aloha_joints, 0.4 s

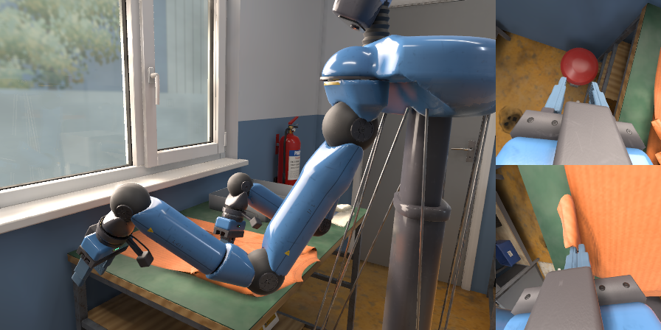R joints -40 10 114 9 -107 59, 402 101 76, 13 31 -94, -23 -92 -33, 4. L joints 26 23 105 20 -98 -27, 609 393 153, 57 -10 -82, -17 -99 0, 45. Torso joints 622. Base. Camera 92 988 546, 26 -95 -20, -96 -27 2
[0.459, 0.408, 1.835, 0.349, -1.719, -0.480, 0.48, -0.704, 0.182, 1.996, 0.158, -1.869, 1.027, 0.04, 0.622, 0.000, 0.000, 0.000]

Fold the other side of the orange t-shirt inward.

[0.459, 0.408, 1.836, 0.348, -1.719, -0.479, 0.48, -0.558, -0.028, 2.195, 0.297, -1.711, 0.903, 0.00, 0.622, 0.000, 0.000, 0.000]
